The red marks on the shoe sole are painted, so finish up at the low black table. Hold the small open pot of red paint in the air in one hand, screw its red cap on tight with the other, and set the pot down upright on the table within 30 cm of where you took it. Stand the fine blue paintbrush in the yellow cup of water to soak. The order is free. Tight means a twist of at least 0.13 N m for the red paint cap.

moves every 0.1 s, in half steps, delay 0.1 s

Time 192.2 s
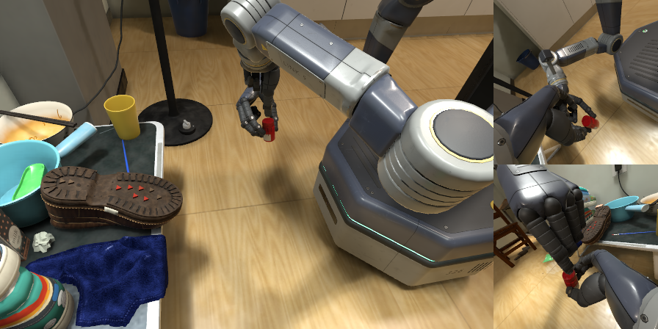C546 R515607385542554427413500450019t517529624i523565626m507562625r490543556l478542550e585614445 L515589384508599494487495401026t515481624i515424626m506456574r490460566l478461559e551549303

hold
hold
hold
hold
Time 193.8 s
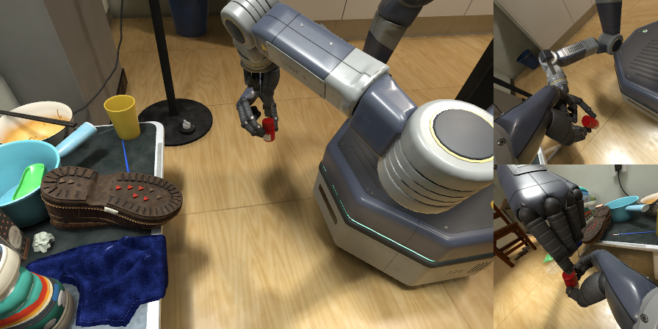C546 R515607385542554427413500450019t517529624i523565626m507562625r490543556l478542550e585614445 L515589384508599494487495401026t515481624i515424626m506456574r490460566l478461559e551549303

hold
hold
hold
hold
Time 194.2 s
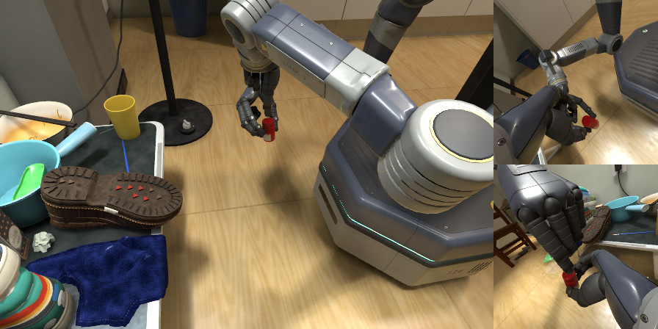C546 R515607385542554427413500450019t517529624i523565626m507562625r490543556l478542550e585614445 L515589384508599494487495401026t515481624i515424626m506456574r490460566l478461559e551549303

hold
hold
hold
hold
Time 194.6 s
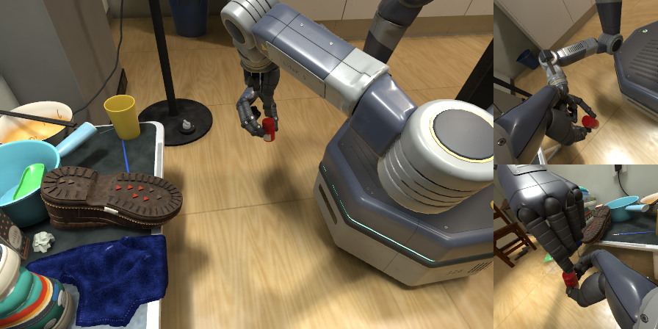C546 R515607385542554427413500450019t517529624i523565626m507562625r490543556l478542550e585614445 L515589384508599494487495401026t515481624i515424626m506456574r490460566l478461559e551549303

hold
hold
hold
hold
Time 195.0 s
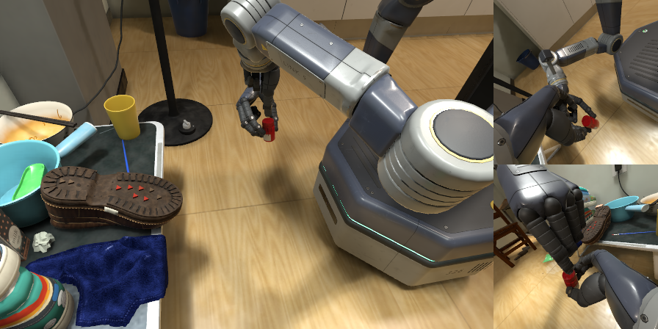C546 R515607385542554427413500450019t517529624i523565626m507562625r490543556l478542550e585614445 L515589384508599494487495401026t515481624i515424626m506456574r490460566l478461559e551549303

hold
hold
hold
hold
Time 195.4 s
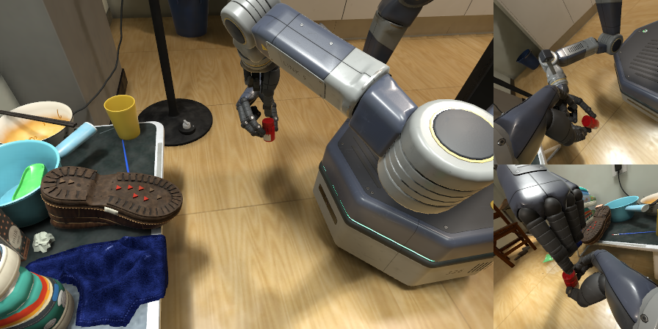C546 R515607385542554427413500450019t517529624i523565626m507562625r490543556l478542550e585614445 L515589384508599494487495401026t515481624i515424626m506456574r490460566l478461559e551549303

hold
hold
hold
hold
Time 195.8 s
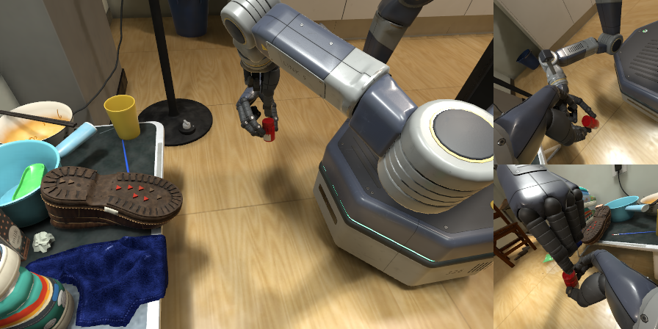C546 R515607385542554427413500450019t517529624i523565626m507562625r490543556l478542550e585614445 L515589384508599494487495401026t515481624i515424626m506456574r490460566l478461559e551549303

hold
hold
L505496492502492502500e509498483
L509496481504482502500e522500463
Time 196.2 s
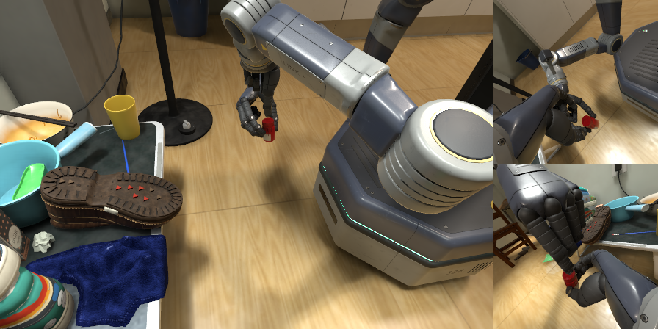C546 R515607385542554427413500450019t517529624i523565626m507562625r490543556l478542550e585614445 L515588384508600495489495401026t515481624i515424626m506456574r490460566l478461559e552549302

L512494471506474504500e533504448
R496500500500502500500 L516494467508470505500
R476500496502510502500 L520492465510466505500
R453502491504518502500 L520492463510464505500
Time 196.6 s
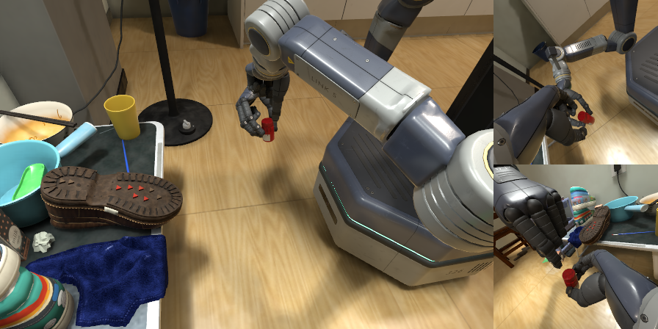C546 R513607385539555426412500453019t517529624i523565626m507562625r490543556l478542550e584614445 L518587377505600502511501401026t515481624i515424626m506456574r490460566l478461559e561551289

R431504488504526502500 L520492463510464505500
R413504486506534504500 L520494463510466505500e561506448
R405504484506538506500 L520494463508466505500
R401504484506538506500 L520494463508464505500
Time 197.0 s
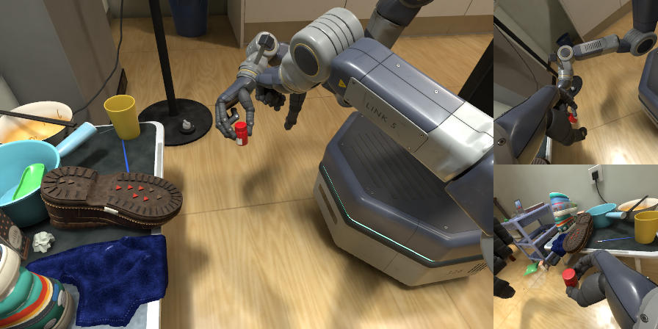C546 R494608381521559422403499474020t517529624i523565626m507562625r490543556l478542550e578612444 L522586369499599510537510408026t515481624i515424626m506456574r490460566l478461559e574553278

R401506484506538504500 L520494465510464505500
R401506482506540504500 L520492463510466505500
R401506482508540505500 L520492463508466505500
R401504482508540505500 L520494465508464505500e564502474
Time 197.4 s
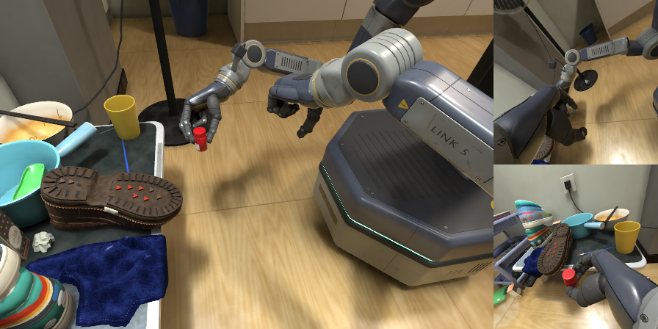C546 R472610378497563423400498501020t517529624i523565626m507563625r490543556l478542550e568609442 L526584361491598516560518422026t515481624i515424626m506456574r490460566l478461559e589555270

R401506482506540506500 L520494465508464505500
R403512482506538506500 L520494465508466503500
R417526485506532504500 L520494465508466503500
R437540488504526504500 L518494467508468505500
